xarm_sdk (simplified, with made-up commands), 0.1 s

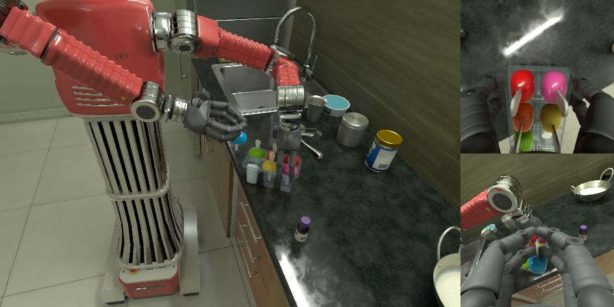R 337 374 1147, 2 94 -34, 95 -13 -29, 0, tips 18 -7 146, 18 6 146, -18 8 146, -18 -8 147. L 306 548 965, 6 13 -99, 90 -43 0, 97, tips 18 58 148, 18 -55 147, -18 -55 147, -18 58 147. Camera 957 257 1591, -75 12 -65, 13 99 3
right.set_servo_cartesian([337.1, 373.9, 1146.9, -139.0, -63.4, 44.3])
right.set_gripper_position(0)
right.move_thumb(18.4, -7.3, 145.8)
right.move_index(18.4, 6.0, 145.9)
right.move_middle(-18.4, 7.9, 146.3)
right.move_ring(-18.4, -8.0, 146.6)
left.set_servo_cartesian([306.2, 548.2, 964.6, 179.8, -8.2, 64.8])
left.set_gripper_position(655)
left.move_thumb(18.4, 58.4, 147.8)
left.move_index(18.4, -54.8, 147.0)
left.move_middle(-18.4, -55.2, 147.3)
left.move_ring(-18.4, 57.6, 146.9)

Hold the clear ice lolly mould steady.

right.set_servo_cartesian([336.9, 373.9, 1146.8, -139.0, -63.4, 44.3])
right.move_thumb(18.4, -5.7, 145.1)
right.move_index(18.4, 3.2, 145.0)
right.move_middle(-18.4, 3.2, 144.6)
right.move_ring(-18.4, -3.7, 144.8)
left.set_servo_cartesian([298.7, 543.9, 965.0, 180.0, -7.7, 72.7])
left.set_gripper_position(557)
left.move_thumb(18.4, 45.2, 149.2)
left.move_index(18.4, -30.9, 147.0)
left.move_middle(-18.4, -32.3, 147.2)
left.move_ring(-18.4, 30.1, 146.8)
